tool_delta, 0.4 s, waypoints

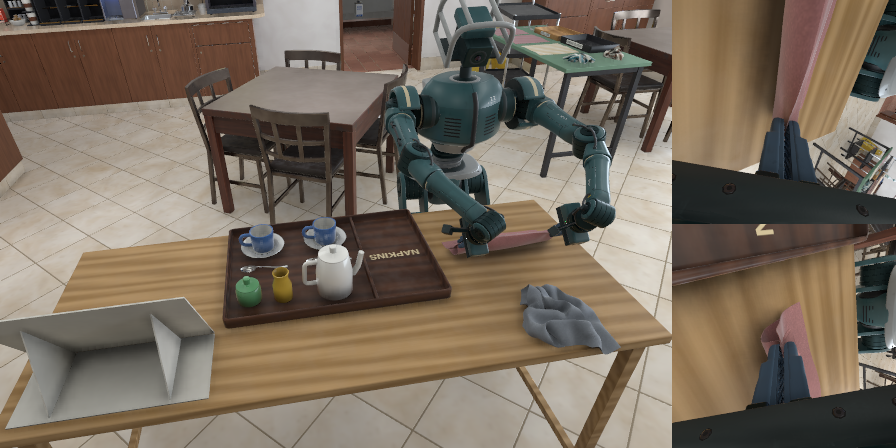R 341 797 1064, -8 74 66, -11 -67 74, 3. L 623 796 1105, -10 74 67, -10 -67 73, 3. Base. Camera 863, -2 56 83, 100 4 0

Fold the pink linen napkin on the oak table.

R500491501501500500502 L499490499501500500503 B500500500
